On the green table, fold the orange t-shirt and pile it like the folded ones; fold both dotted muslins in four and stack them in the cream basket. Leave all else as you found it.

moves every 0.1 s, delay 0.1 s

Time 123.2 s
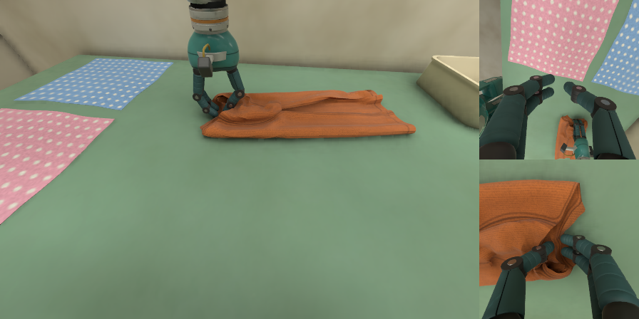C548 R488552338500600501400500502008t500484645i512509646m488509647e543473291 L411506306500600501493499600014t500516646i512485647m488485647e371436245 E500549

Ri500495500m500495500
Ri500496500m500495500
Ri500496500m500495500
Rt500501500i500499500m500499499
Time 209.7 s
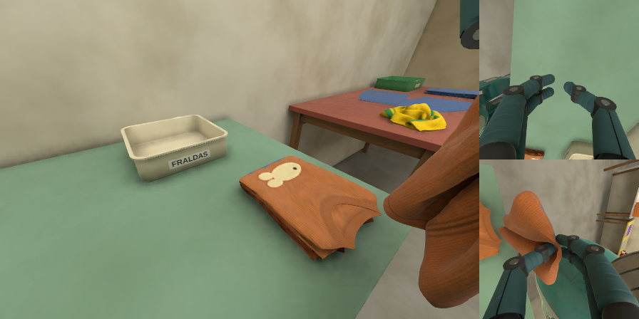C530 R558495282540576448547435440000t500488644i512503646m488505647e607433311 L385512216500600500423500564014t500516646i512485647m488485647e401442145 E454531

R502509497e491476490
R502512497e483468488
R501511498e480468488
R501507499499500499500e482476491
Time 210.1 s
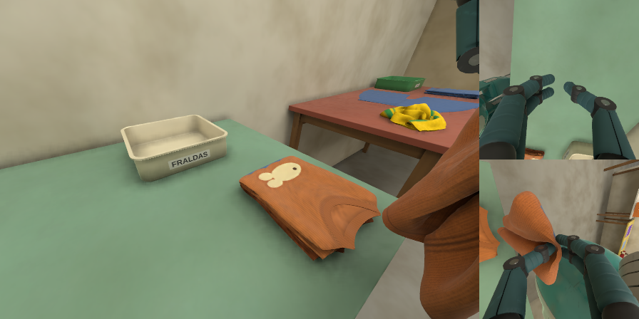C530 R559499281540576448547435440000t500488644i512503646m488505647e604424308 L385512216500600500423499564014t500516646i512485647m488485647e401442145 E454531

R500504500e489487496
Re496495499
hold
hold
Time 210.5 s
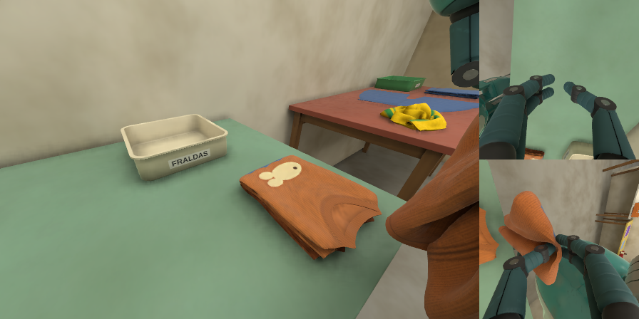C530 R559501281541575448546434441000t500488644i512503646m488505647e598417305 L385512216499600500423499564014t500516646i512485647m488485647e401441144 E454531

hold
hold
hold
hold
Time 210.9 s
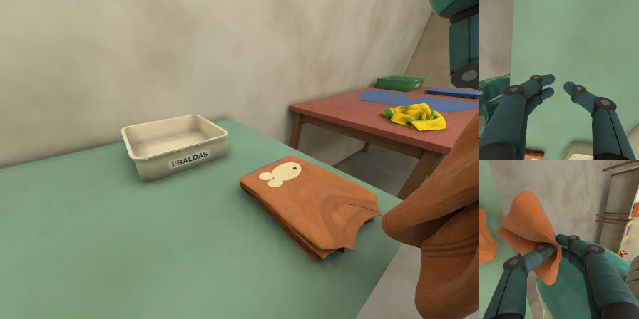C530 R559501281541575448546434441000t500488644i512503646m488505647e598418305 L385512216500600500423500564014t500516646i512485647m488485647e401441145 E454531

hold
hold
hold
hold
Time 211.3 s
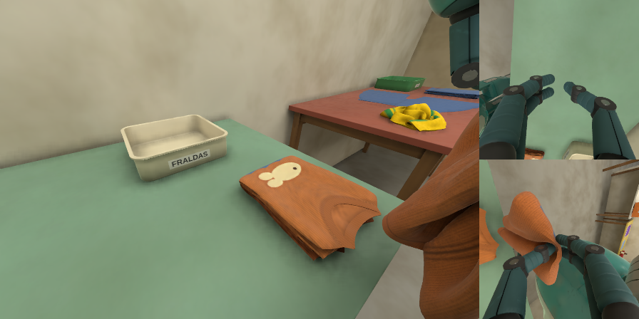C530 R559501281541575448546434441000t500488644i512503646m488505647e598418305 L385512216500600500423499564014t500516646i512485647m488485647e401441145 E454531

hold
hold
hold
hold
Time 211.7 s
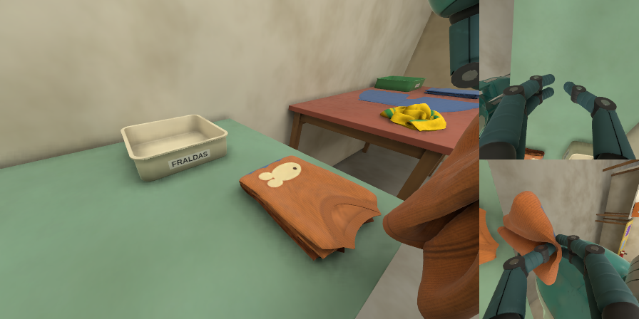C530 R559501281541575448546434441000t500488644i512503646m488505647e598418305 L385512216500600500423499564014t500516646i512485647m488485647e401441145 E454531

hold
hold
hold
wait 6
R500502500
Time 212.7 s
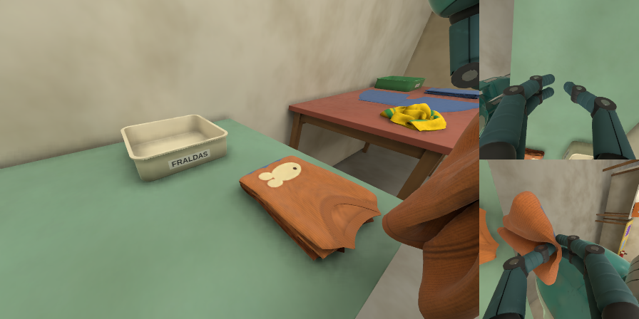C530 R559501281541575448546434441000t500488644i512503646m488505647e598418305 L385512216500600500423499564014t500516646i512485647m488485647e401441145 E454531

R500505500
R500509500
R500511501499500499500
R499512502
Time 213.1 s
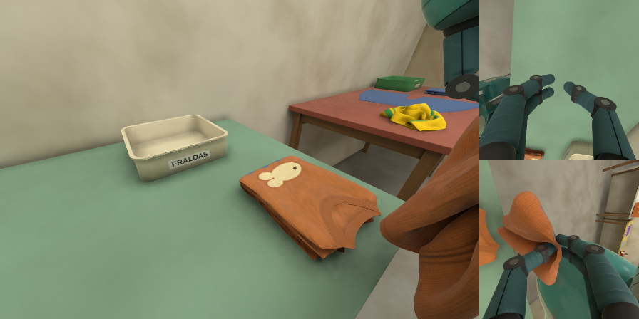C530 R559505281541574447546433441000t500488644i512503646m488505647e598421309 L385512216500600500423499564014t500516646i512485647m488485647e401441145 E454531

R498512502499500499500
R497509502
R497505503
R497502504500500500500
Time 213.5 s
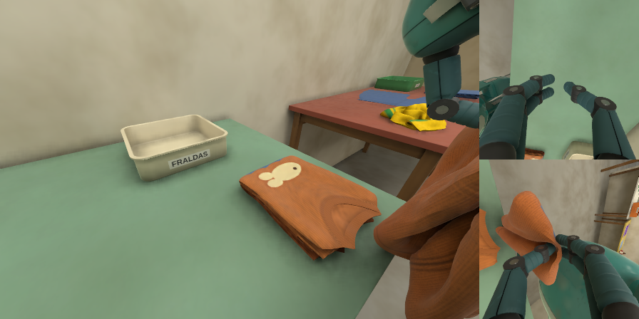C530 R558509282542573446545432442000t500488644i512503646m488505647e596424312 L385512216500600500423499564014t500516646i512485647m488485647e401441145 E454531

R497502505
R496502506
R494501507
R493501507
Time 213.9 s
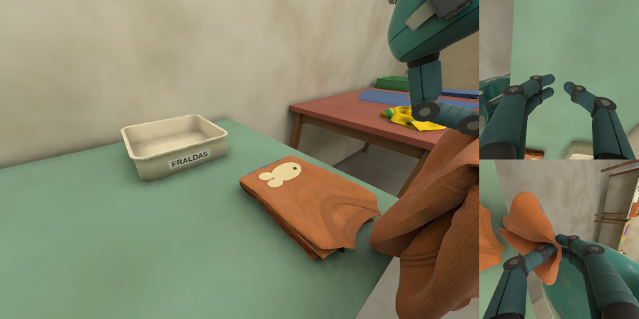C530 R556509285542573446545432442000t500488644i512503646m488505647e592423313 L385512216500600500423499564014t500516646i512485647m488485647e401441145 E454531

R493501508
R493501510
R492501511499500500500
R491501511
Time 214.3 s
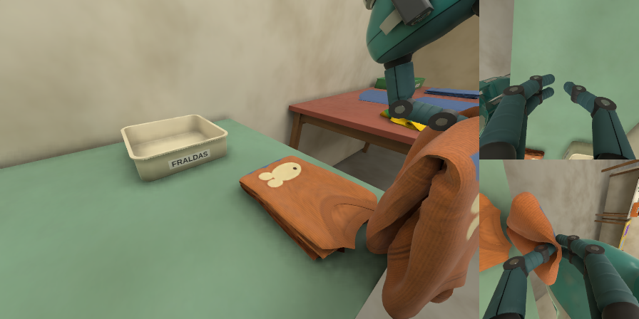C530 R554510288542573446545432442000t500488644i512503646m488505647e589421314 L385512216500600500423499564014t500516646i512485647m488485647e401441145 E454531

R491500512
R490500513
R489500514e489503505
R490501513e492505506
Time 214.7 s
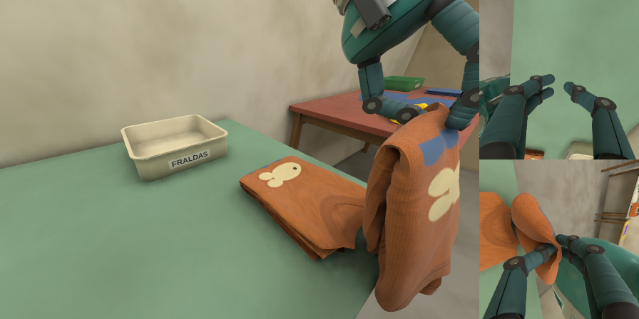C530 R549510294542573446545431443000t500488644i512503646m488505647e582420315 L385512216500600500423499564014t500516646i512485647m488485647e401441145 E454531

R491501512e493506506
R493499509e494504504
R495500506e495503503
Re498502502
